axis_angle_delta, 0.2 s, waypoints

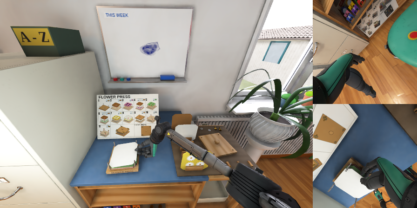R 534 68 861, 0 90 -44, 9 -44 -89, 5, tips 14 37 124, 24 57 125, 5 56 125, -10 43 56, -22 42 51. L 50 375 457, -34 19 -92, -94 -2 34, 96, tips 15 12 123, 21 -106 124, 4 -106 125, -13 -107 122, -28 -104 102. Base. Head -3 26. Camera 120 -5 1392, 87 -5 -50, -6 -100 0

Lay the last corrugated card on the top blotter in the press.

right position: 0.1 -2.5 1.1; rotation: -0.42 -0.34 0.84 0.6; gripper: 1.7; thumb: 0.0 -0.7 0.0; index: 0.0 0.6 0.0; middle: 0.0 0.7 0.0; ring: 0.0 -0.2 0.5; little: 0.0 -0.2 0.5
left position: 0.0 0.0 0.0; thumb: 0.0 0.0 0.0
base: 0.0 0.0 0.0
